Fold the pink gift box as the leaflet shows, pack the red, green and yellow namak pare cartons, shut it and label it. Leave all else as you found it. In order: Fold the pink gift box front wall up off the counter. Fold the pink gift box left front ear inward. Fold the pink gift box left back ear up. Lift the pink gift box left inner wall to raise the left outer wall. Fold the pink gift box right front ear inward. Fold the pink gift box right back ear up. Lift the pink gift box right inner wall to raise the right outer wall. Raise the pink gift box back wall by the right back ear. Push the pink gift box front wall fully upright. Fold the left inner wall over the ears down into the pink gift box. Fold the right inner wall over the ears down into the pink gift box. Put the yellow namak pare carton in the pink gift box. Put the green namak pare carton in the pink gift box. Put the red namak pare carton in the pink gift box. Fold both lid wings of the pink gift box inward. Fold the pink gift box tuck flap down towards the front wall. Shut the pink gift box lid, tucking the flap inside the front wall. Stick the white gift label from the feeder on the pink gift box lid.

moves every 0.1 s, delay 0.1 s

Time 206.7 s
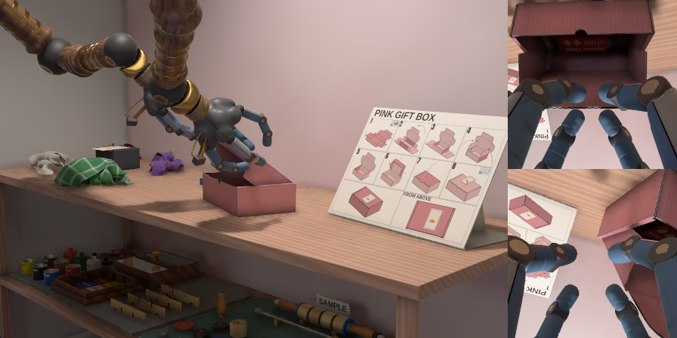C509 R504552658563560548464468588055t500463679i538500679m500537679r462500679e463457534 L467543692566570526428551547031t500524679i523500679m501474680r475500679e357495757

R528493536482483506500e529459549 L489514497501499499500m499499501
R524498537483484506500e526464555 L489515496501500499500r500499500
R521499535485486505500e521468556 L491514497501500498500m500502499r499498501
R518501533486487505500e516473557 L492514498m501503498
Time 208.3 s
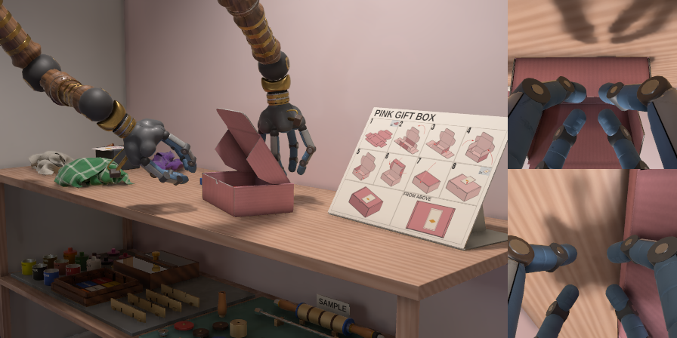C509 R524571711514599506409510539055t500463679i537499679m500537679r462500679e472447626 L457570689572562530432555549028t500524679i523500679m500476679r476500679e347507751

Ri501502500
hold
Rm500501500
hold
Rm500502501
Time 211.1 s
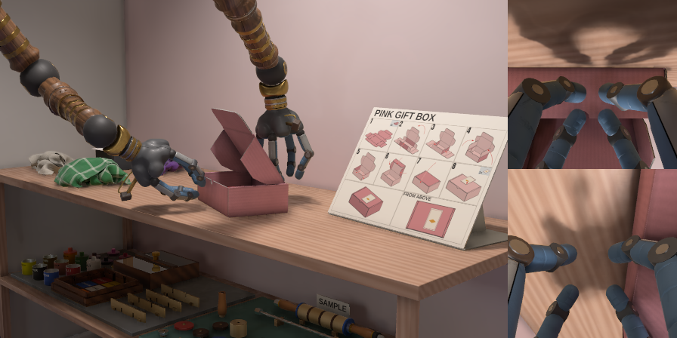C509 R523574711514599506408511538056t500463679i538500679m500538679r462500679e471449627 L463578691578554533438560551028t500524679i523500679m500476679r476500679e347511746

L506476503501500496500e505494504
L508475504502500495500
L511476505503500494500
L514479505503500494500
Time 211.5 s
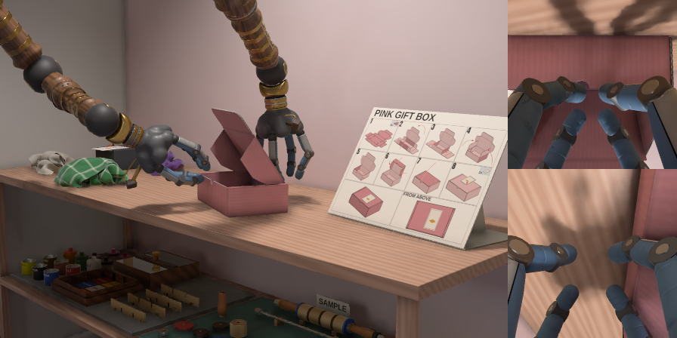C509 R523574711514599506408511538056t500463679i538500679m500538679r462500679e471449627 L467568692581548534441562552028t500524679i523500679m500476679r476500679e349508749

L515483506502500494500
L512491506500500499500
L508500504497500506500
L504506502495500512500e510491503
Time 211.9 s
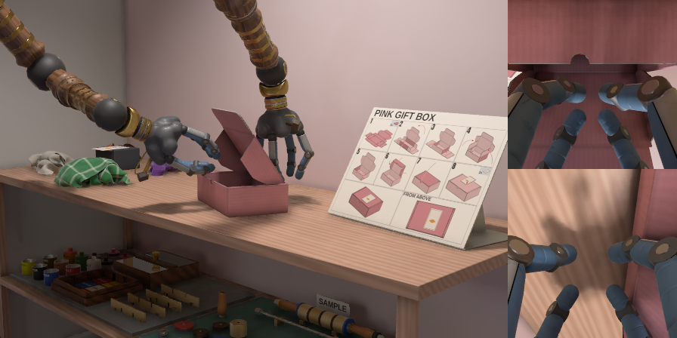C509 R523574711514599506408511538056t500463679i538500679m500538679r462500679e471449627 L473563695582545535443563553028t500524679i523500679m500476679r476500679e351506749

L502508501494500514500e512490503
L500505501496500510500
hold
hold
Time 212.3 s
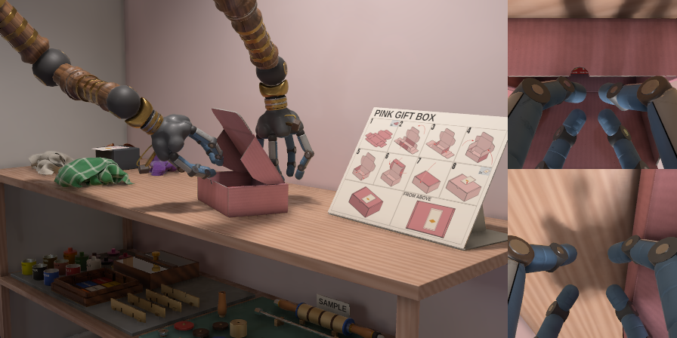C509 R523574711514599506408511538056t500463679i538500679m500538679r462500679e471449627 L474566695574560531433556549028t500524679i523500679m500476679r476500679e355503750

L499499500
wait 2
L491491496
L485481493
L485472493499500502500
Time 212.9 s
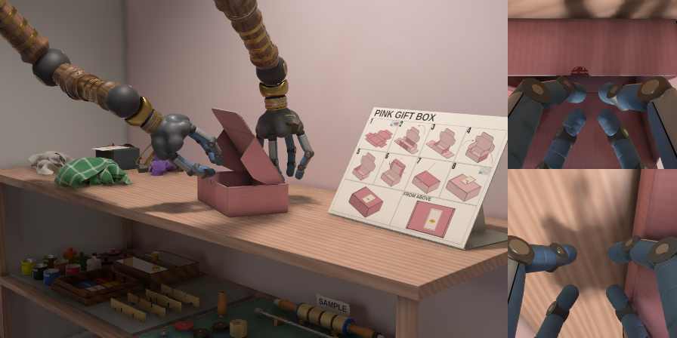C509 R523574711514599506408511538056t500463679i538500679m500538679r462500679e471449627 L473565695574560531433556549028t500524679i523500679m500476679r476500679e354503751

L488466495499500503500e505489509
R499499500 L494462497498500504500e510485509
L499460499498500506500e512484507
L501459500498500506500e514483506
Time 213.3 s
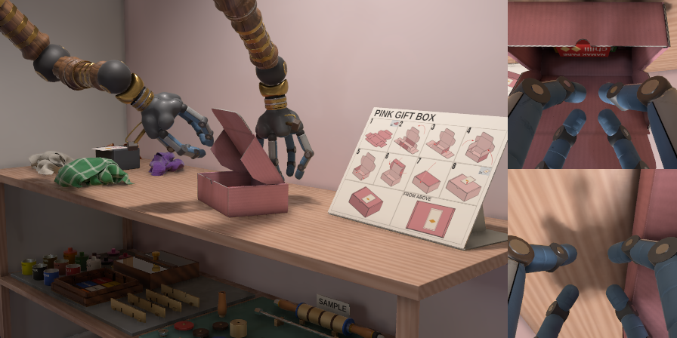C509 R523574711514599506408511538056t500463679i538500679m500538679r462500679e471449627 L468551692571564530431555548028t500524679i523500679m500476679r476500679e355499754

L501459500498500506500e515482506
L500460500497500506500e515482504
L502461501497500506500
L511469505498500506500
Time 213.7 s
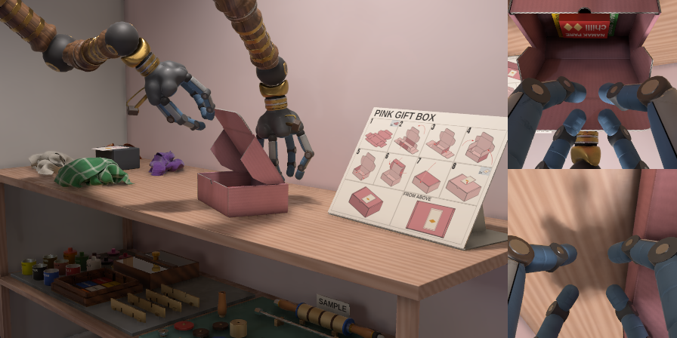C509 R523574711514599506408511538056t500463679i538500679m500538679r462500679e471449627 L468533692565571527426550546028t500524679i523500679m500476679r476500679e361492757

L519479508498500506500
L519489508
L514495506499500502500
L507498504
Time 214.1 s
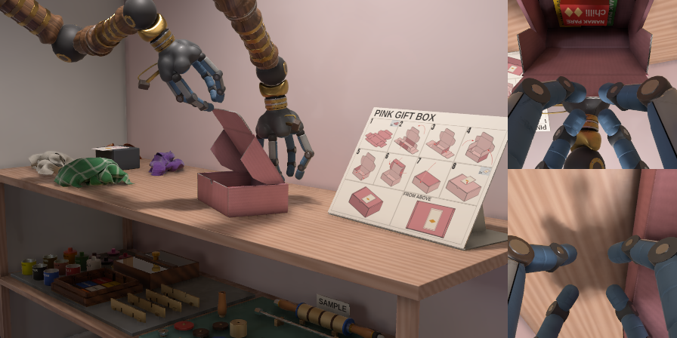C509 R523574711514599506408511538056t500463679i538500679m500538679r462500679e471449627 L475524695559577525423545545028t500524679i523500679m500476679r476500679e367485757

L501498501
hold
hold
L504508503e501499500
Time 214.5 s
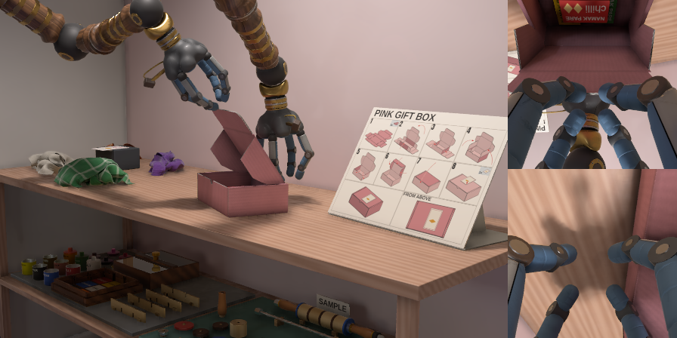C509 R523574711514599506408511538056t500463679i538500679m500538679r462500679e471449627 L477523696558578524422544544028t500524679i523500679m500476679r476500679e368485756

L509515505
L508515505
L504513503
L497511500500500499500
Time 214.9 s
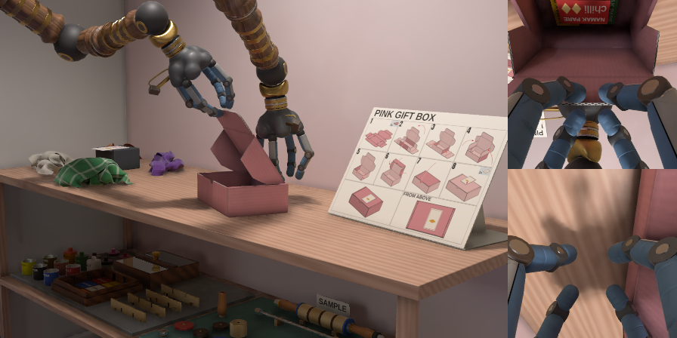C509 R523574711514599506408511538056t500463679i538500679m500538679r462500679e471449627 L480529698558578524422544544028t500524679i523500679m500476679r476500679e368485756

L490510496501500497500
L484513493502500496500
L480516492502500495500
L478520492502500494500e484515501
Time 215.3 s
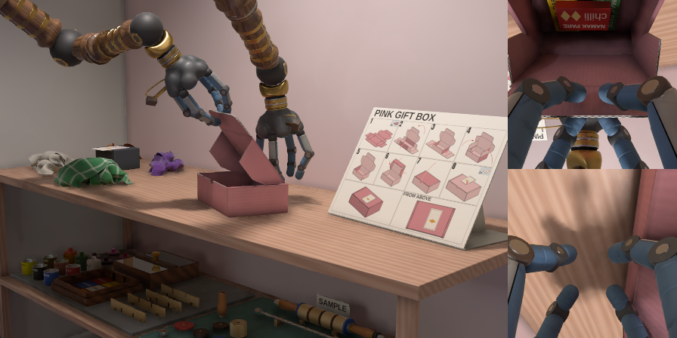C509 R523574711514599506408511538056t500463679i538500679m500538679r462500679e471449627 L477534696561575525424546545028t500524679i523500679m500476679r476500679e365490755

L477524491502500495500m500501500r500501499e484515500
L479526492502500496500e484516497
L481527492502500496500e484516496
L482529493501500497500e486514496
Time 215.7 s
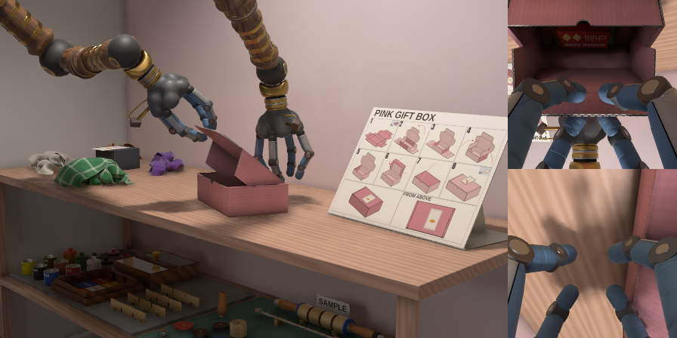C509 R523574711514599506408511538056t500463679i538500679m500538679r462500679e471449627 L468544693566570527427551547028t500524679i523500679m500476679r476500679e357497755

L483530494501500498500r501501500
L486531495501500497500
L489531496501500496500
L492529497501500497500m501501499e493510494
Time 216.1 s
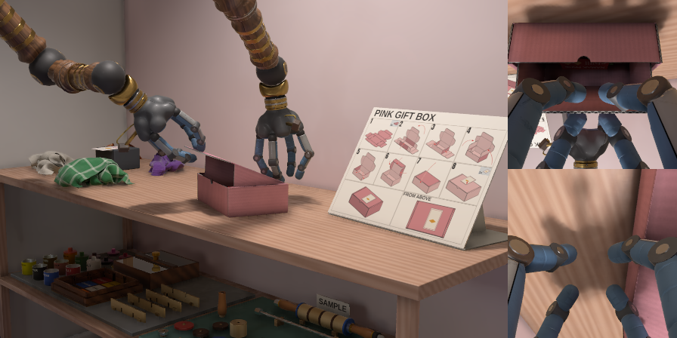C509 R523574711514599506408511538056t500463679i538500679m500538679r462500679e471449627 L462558690570566529430553548028t500524679i523500679m499476679r476500679e350504753

L494525498501500498500e496506495
L495521498501500498500r501501500
L496517499m501501500
L498509499
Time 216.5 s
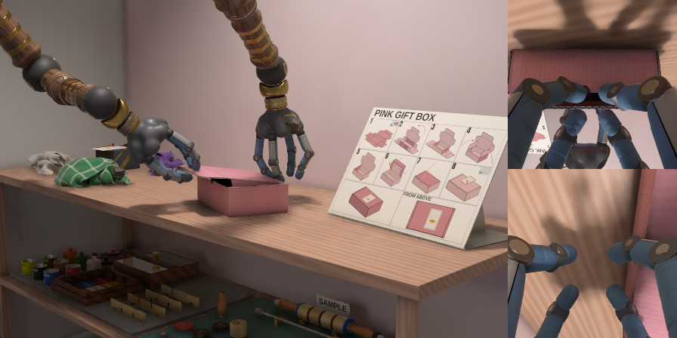C509 R523574711514599506408511538056t500463679i538500679m500538679r462500679e471449627 L459569689572562530432555549028t500524679i523500679m500476679r476500679e347508750

L498502500500500500500
hold
L499499500
R498499499 L500500500
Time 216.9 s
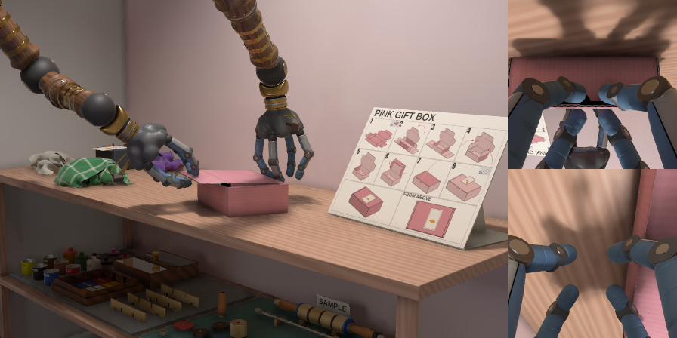C509 R523574711514599506408511538056t500463679i538500679m500538679r462500679e471449627 L459572689573562530433556549028t500524679i523500679m500476679r476500679e346509749

R496499499 L500506500r501500499
R495498498 L500513501
R496498499 L500514501501500498500
R497499499 L501513501502500496500m501500500
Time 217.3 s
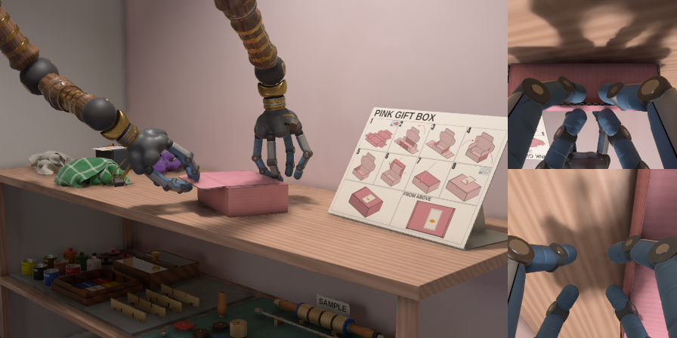C509 R522574710514599506408511538056t500463679i538500679m500538679r462500679e471449627 L459575689573561530433556549027t500524679i523500679m500477679r477500678e346510749

L502513502502499496500m501500500
L504514503501499496500e502503495
Ri500501500m501501500 L505513503501500497500r501501500
L505511504i499499499r501501500
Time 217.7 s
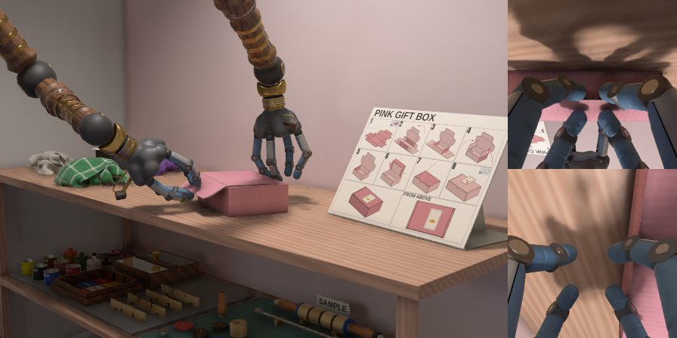C509 R521574710514599506408511538055t500463679i538499679m499537679r462500679e472449627 L460580689577555532437559550029t500525679i525501679m499476679r476499679e345512746

L503507503501500500500
L501502501m503501500
L500496501500500499500m504502500
Ri501501500 L500491501
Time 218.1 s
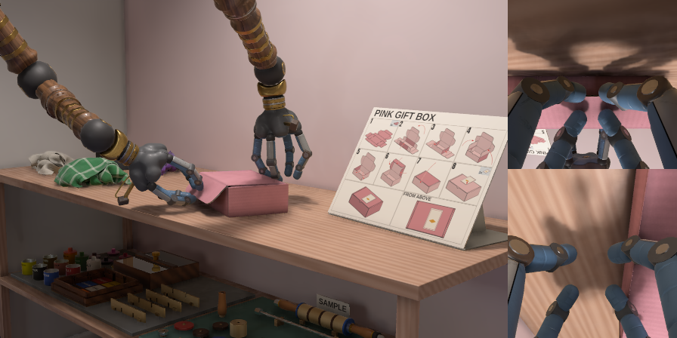C509 R522574710514599506408510538055t500463679i537500679m499537679r462500679e472449627 L461582690578554532438559551029t500524679i523500678m499476679r476500679e346512745

Rm502502500 L502486502
L504480503501500499500
Ri502502501 L506476504502499497500i500499501m498500500
Rm503504501 L509474505502499496500
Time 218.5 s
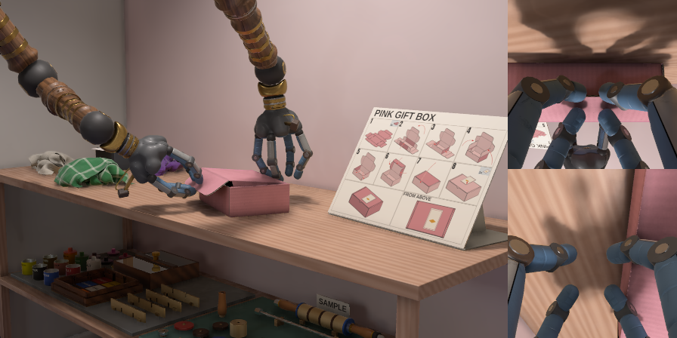C509 R522574710514599506408511538053t500463679i536499678m499535678r462500679e472449627 L462576690578553532438560551028t500524679i524501678m502477679r477500679e345511747

L513474506502500495500t500499500e508492505
Ri503503501m503505502 L516475508503500493500e510491505
L517478509503500492500i500498500m500499500
Ri504503501m504506502 L517484509502500494500
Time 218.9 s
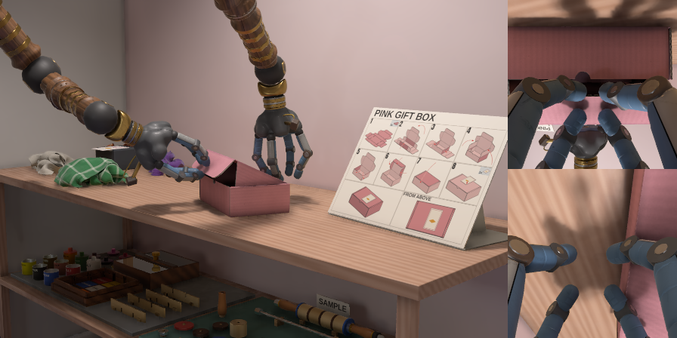C509 R522574710514599506408511538053t500463679i536499678m499536678r462500679e472449627 L467565692582546534443563553028t500524679i524501679m500477679r477500679e348509749

Rm504506502 L514493508500499501500i500497500
Ri504503501m504506502 L510501506497499508500
Ri504503502m504506502 L507505504495500512500m499499501
Ri504503502m504506502 L504507503494500513500i498498499m498499501e511490503
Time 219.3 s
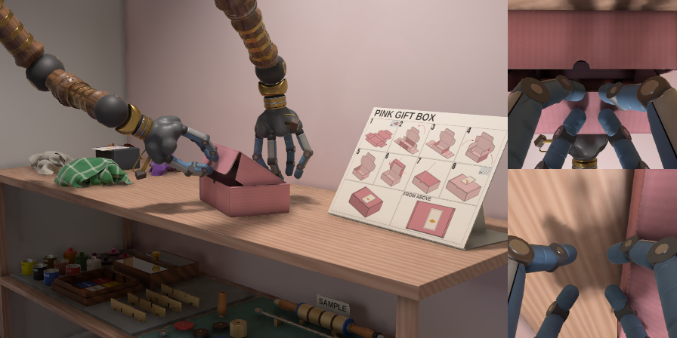C509 R522573710514599506408510538054t500463679i537500678m499537679r462500679e472449626 L472564694580551533440561551027t500524679i525499680m501477678r477500678e350507749

L502504502496500509500i499501499r499499501
Ri504503501m504506501
Lm497498501r498499501
hold
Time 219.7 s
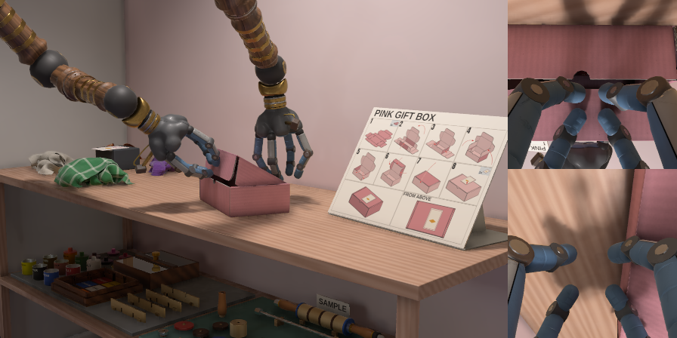C509 R522573710514599506408511538055t500463679i537500679m500537679r462500679e472449627 L472566694574560531434557549027t500524679i524500679m501477678r477500678e353504750

Rm505507502 Lr498499501
L499493500499500502500m497497502
Ri505503500 L497487499499501504500r497499502
L495482498498501506500
L494481498497500508500t500503500i503500500m498494502r495499501
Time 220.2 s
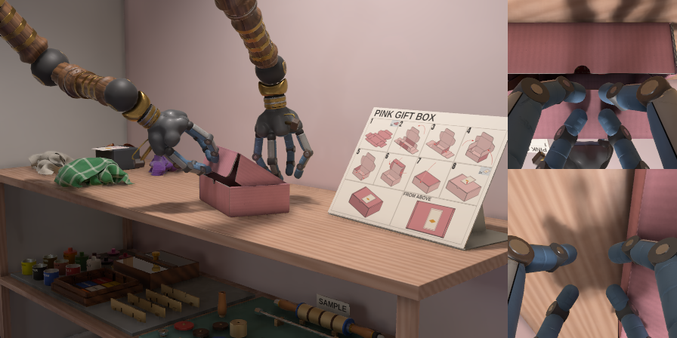C509 R522573711514599506408510538055t500463679i538500679m501538679r462500679e472449627 L471563694572564529432554549027t500523679i524500679m499477679r476500679e353503751

L493481497496500508500m499493501r494499501
Ri503502501m503506501 L492481496497500508500
Rm502506501 L492483495498500506500t500505500i504500500m501495499r496500499e509491503
Ri501501501m501505501 L494484492499500503500t500504500m502499499r499500499e509493501
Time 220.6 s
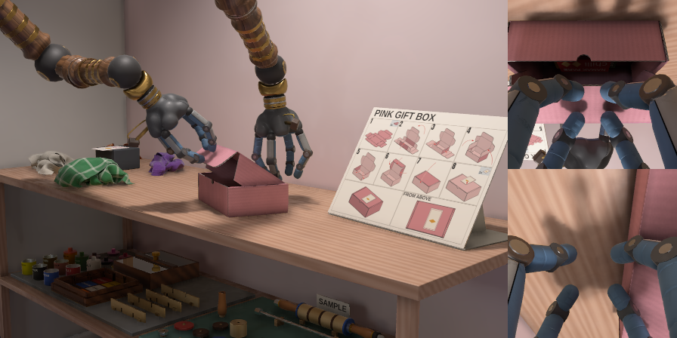C509 R522573710513599506408510538057t500463679i540502679m502539679r462500679e472449626 L467556692563573526426548546036t500526679i526500679m498471680r471499680e355500753

Ri501500501 L499482493t500507500i506500500m502497499r496500499e508494499
Rm500504501 L504481496500500498500t500503500i504500500m501499500r498501500e508494499
Ri500499501 L511482499501500497500t500505500i506500500m500495500r494501500
Rm500503501 L517485501502500496500t500502500i503500500m500497500r497500500
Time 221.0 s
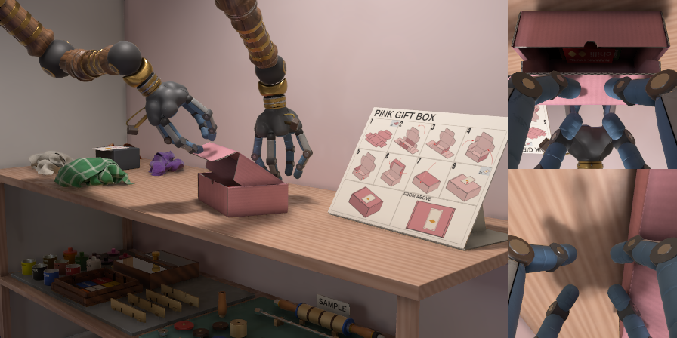C509 R522573710513599506408510538057t500463679i539502679m502539679r462500679e472449626 L468548690564573525426549546045t500533679i532500678m500468679r468500679e359497754

Ri500499500 L518490504t500506500i507500500m500493500r494500500
Ri500499500m500503501 L515495505501500497500t500504500m500495500
R498501500 L507498503
Ri500499500m500502501 L501499502
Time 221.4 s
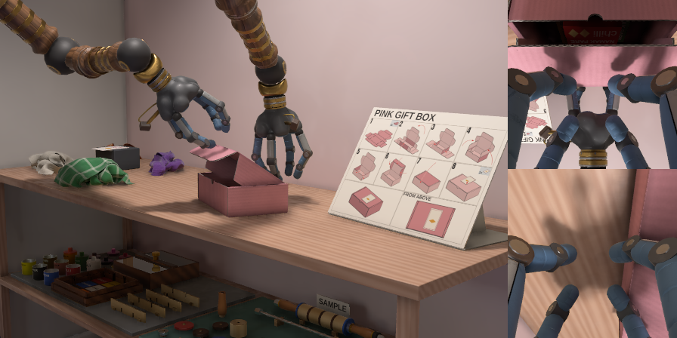C509 R522574710513599506408510538057t500463679i539500680m501539679r462500679e472449626 L476545691566570527428550547057t500538679i538500678m500462679r462500679e363495752

Lr499500500
Ri499500499
Rm500502501 L498501500t500503500i502500500m500497500r497500500
Rm500501501 L496507499500500499500i503500500r497500500
